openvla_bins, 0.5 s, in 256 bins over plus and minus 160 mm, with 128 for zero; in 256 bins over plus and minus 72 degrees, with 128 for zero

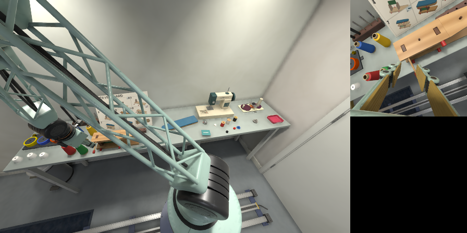R -571 175 790, -17 41 90, 88 47 -5, 49. Base. Camera 850, 0 -71 -70

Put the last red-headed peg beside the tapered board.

130 143 110 162 120 77 71 128 128 128
